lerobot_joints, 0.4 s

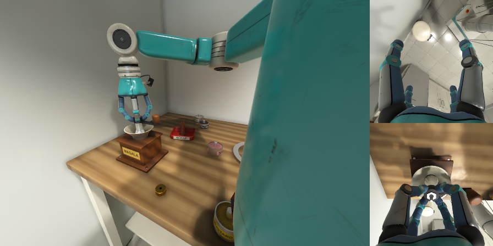R joints 57 64 -51 102 83 -96 -95, 456 -329 1016, -1 -1 -100, -78 62 0, 20, tips 0 -17 122, 18 0 122, 0 16 122, -16 0 122. L joints 27 110 -12 111 -66 96 -66, 324 483 1190, 0 0 -100, 0 -100 0, 126, tips 0 73 123, 73 0 123, 0 -73 123, -73 0 123. Torso joints 526. Base. Head -59 22. Camera 123 -79 1157, 47 -79 -38, -86 -51 0
{"right_j1.pos": 57.0, "right_j2.pos": 64.5, "right_j3.pos": -50.6, "right_j4.pos": 102.4, "right_j5.pos": 82.5, "right_j6.pos": -95.5, "right_j7.pos": -94.6, "right_grip.pos": 16, "right_thumb_x.pos": 0.0, "right_thumb_y.pos": -17.3, "right_thumb_z.pos": 122.0, "right_index_x.pos": 17.6, "right_index_y.pos": 0.0, "right_index_z.pos": 121.9, "right_middle_x.pos": 0.0, "right_middle_y.pos": 15.9, "right_middle_z.pos": 122.2, "right_ring_x.pos": -16.0, "right_ring_y.pos": 0.0, "right_ring_z.pos": 122.4, "left_j1.pos": 27.3, "left_j2.pos": 110.5, "left_j3.pos": -11.9, "left_j4.pos": 110.9, "left_j5.pos": -65.6, "left_j6.pos": 96.4, "left_j7.pos": -66.4, "left_grip.pos": 100, "left_thumb_x.pos": 0.0, "left_thumb_y.pos": 72.7, "left_thumb_z.pos": 123.1, "left_index_x.pos": 72.8, "left_index_y.pos": 0.0, "left_index_z.pos": 123.1, "left_middle_x.pos": 0.0, "left_middle_y.pos": -72.8, "left_middle_z.pos": 123.1, "left_ring_x.pos": -72.8, "left_ring_y.pos": 0.0, "left_ring_z.pos": 123.1, "t1.pos": 525.5, "forward.pos": 0.0, "left.pos": 0.0, "turn_left.pos": 0.0, "pan.pos": -59.1, "tilt.pos": 22.4}

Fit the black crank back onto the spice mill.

{"right_j1.pos": 56.9, "right_j2.pos": 64.3, "right_j3.pos": -50.8, "right_j4.pos": 102.3, "right_j5.pos": 82.4, "right_j6.pos": -95.4, "right_j7.pos": -94.5, "right_grip.pos": 6, "right_thumb_x.pos": 0.0, "right_thumb_y.pos": -18.9, "right_thumb_z.pos": 122.0, "right_index_x.pos": 18.2, "right_index_y.pos": 0.0, "right_index_z.pos": 122.5, "right_middle_x.pos": 0.0, "right_middle_y.pos": 15.9, "right_middle_z.pos": 122.3, "right_ring_x.pos": -16.0, "right_ring_y.pos": 0.0, "right_ring_z.pos": 122.5, "left_j1.pos": 27.4, "left_j2.pos": 110.1, "left_j3.pos": -11.8, "left_j4.pos": 110.9, "left_j5.pos": -65.8, "left_j6.pos": 96.8, "left_j7.pos": -66.2, "left_grip.pos": 100, "left_thumb_x.pos": 0.0, "left_thumb_y.pos": 72.7, "left_thumb_z.pos": 123.1, "left_index_x.pos": 72.8, "left_index_y.pos": 0.0, "left_index_z.pos": 123.1, "left_middle_x.pos": 0.0, "left_middle_y.pos": -72.8, "left_middle_z.pos": 123.1, "left_ring_x.pos": -72.8, "left_ring_y.pos": 0.0, "left_ring_z.pos": 123.1, "t1.pos": 525.5, "forward.pos": 0.1, "left.pos": 0.0, "turn_left.pos": 0.0, "pan.pos": -59.0, "tilt.pos": 22.5}
